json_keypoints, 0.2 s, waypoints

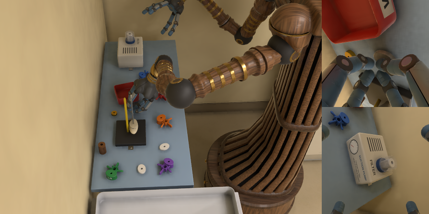R 646 -328 199, 63 59 -50, 73 -66 15, 195, tips 0 -110 179, 109 0 179, 0 109 179, -109 0 179. L 706 188 32, 51 26 -82, -52 -66 -54, 11, tips 0 15 177, 16 0 179, 0 -16 179, -16 0 179. Base. Camera 413 1451 1328, 9 -70 -71, -99 -12 0
{"right": {"points": [570.1, -398.9, 259.3, 567.0, -257.2, 182.4, 725.3, -399.5, 215.7], "thumb": [0.0, -109.6, 178.9], "index": [109.4, 0.0, 179.0], "middle": [0.0, 109.4, 179.0], "ring": [-109.4, 0.0, 179.0]}, "left": {"points": [644.1, 157.0, 130.5, 697.4, 177.9, 23.9, 713.7, 198.6, 40.6], "thumb": [0.0, 14.6, 177.5], "index": [16.0, -0.2, 178.8], "middle": [-0.2, -16.1, 178.9], "ring": [-16.0, -0.2, 179.0]}, "base": [0.0, 0.0, 0.000]}

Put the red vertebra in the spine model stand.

{"right": {"points": [569.8, -399.3, 259.1, 566.8, -257.6, 182.3, 725.0, -399.8, 215.6]}, "left": {"points": [627.6, 159.4, 127.9, 680.3, 179.4, 20.6, 697.7, 201.5, 38.5], "thumb": [0.0, 17.1, 179.0], "index": [16.4, -0.2, 179.0], "middle": [-0.2, -15.9, 179.2], "ring": [-15.9, -0.2, 179.0]}}
